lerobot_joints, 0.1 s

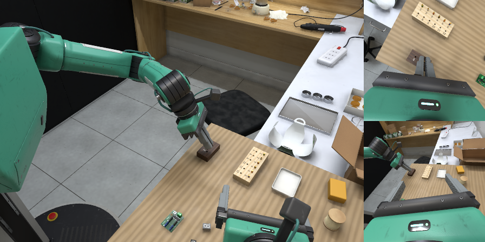R joints 44 48 -15 96 -72 77 -41, 636 -282 217, 30 88 -38, 95 -33 -1, 110. L joints 62 23 -63 110 -135 93 50, 604 16 55, 46 -18 -87, -37 -93 0, 5. Torso joints 565. Camera 475 -535 640, 7 75 -66, 99 -10 -1
{"right_j1.pos": 43.7, "right_j2.pos": 47.5, "right_j3.pos": -14.5, "right_j4.pos": 96.5, "right_j5.pos": -72.1, "right_j6.pos": 76.7, "right_j7.pos": -41.3, "right_grip.pos": 100, "left_j1.pos": 62.0, "left_j2.pos": 22.7, "left_j3.pos": -62.9, "left_j4.pos": 109.6, "left_j5.pos": -134.9, "left_j6.pos": 93.2, "left_j7.pos": 49.7, "left_grip.pos": 5, "t1.pos": 564.6}

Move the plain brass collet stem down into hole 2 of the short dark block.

{"right_j1.pos": 43.7, "right_j2.pos": 47.5, "right_j3.pos": -14.5, "right_j4.pos": 96.5, "right_j5.pos": -72.1, "right_j6.pos": 76.7, "right_j7.pos": -41.3, "right_grip.pos": 100, "left_j1.pos": 61.6, "left_j2.pos": 22.6, "left_j3.pos": -63.3, "left_j4.pos": 109.6, "left_j5.pos": -135.3, "left_j6.pos": 93.0, "left_j7.pos": 49.9, "left_grip.pos": 5, "t1.pos": 564.6}
